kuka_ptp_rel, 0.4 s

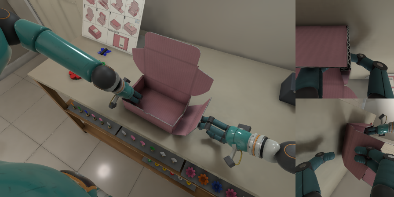R joints 59 89 -49 109 143 -37 -95, 487 -196 821, 19 82 -53, -17 56 81, 43, tips 0 -31 130, 12 30 131, -12 29 131. L joints 114 61 -98 122 56 -65 0, 517 115 778, 44 -6 -90, 14 99 1, 4, tips 0 13 129, 12 -9 130, -12 -7 130. Torso joints 374. Base. Camera 206 -155 1320, 49 31 -81, 48 -87 -4

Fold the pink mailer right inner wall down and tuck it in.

R: PTP_REL {A1 6.86, A2 -6.23, A3 -4.17, A4 3.05, A5 -6.81, A6 5.80, A7 9.58}
L: GRIP(0.0)
